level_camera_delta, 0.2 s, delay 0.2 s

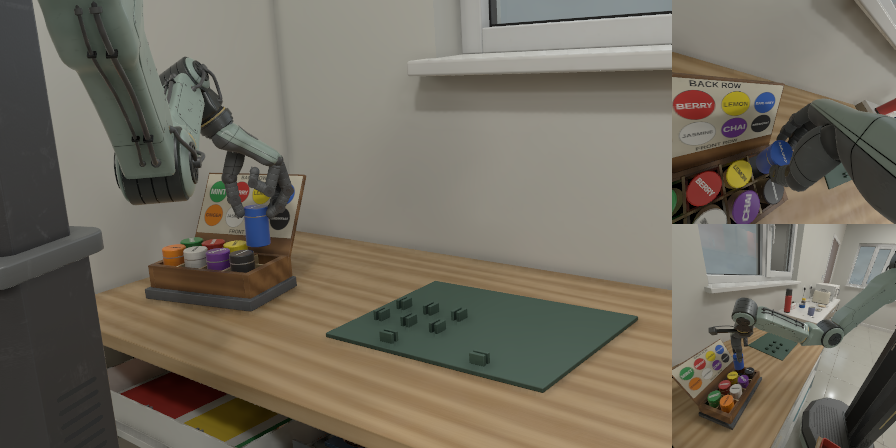R -174 310 1467, -9 100 0, 97 9 21, 37, tips 20 28 148, 31 85 150, 8 83 149, -14 52 67. Base. Camera 1274, -2 23 97, 100 8 0

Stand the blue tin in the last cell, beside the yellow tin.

R499532499502500497485t501513497i499492498m500495499r500500500 B500500500
